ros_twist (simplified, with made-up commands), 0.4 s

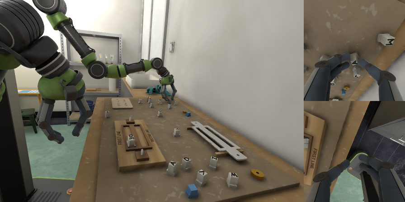R 404 -292 895, 0 0 -100, -72 -69 0, 21, tips 0 -19 145, 12 18 146, -12 18 146. L 727 329 845, 17 -20 -97, 90 44 7, 21, tips 0 20 145, 12 -18 146, -12 -19 146. Base. Camera 596 -625 1080, 2 96 -27, 100 0 7

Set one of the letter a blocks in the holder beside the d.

right_twist: {linear: {x: 0.000, y: 0.000, z: 0.000}, angular: {x: 0.00, y: 0.00, z: 0.00}}
right_gripper: {position: 0.021}
right_thumb: {thumb_x: 0.000, thumb_y: 0.000, thumb_z: 0.000}
right_index: {index_x: 0.000, index_y: 0.000, index_z: 0.000}
right_middle: {middle_x: 0.000, middle_y: 0.000, middle_z: 0.000}
left_twist: {linear: {x: 0.000, y: 0.000, z: -0.005}, angular: {x: 0.00, y: 0.00, z: 0.00}}
left_gripper: {position: 0.019}
left_thumb: {thumb_x: 0.000, thumb_y: -0.005, thumb_z: 0.000}
left_index: {index_x: 0.000, index_y: 0.004, index_z: 0.000}
left_middle: {middle_x: 0.000, middle_y: 0.005, middle_z: 0.000}
cmd_vel: {linear: {x: 0.000, y: 0.000}, angular: {z: 0.000}}
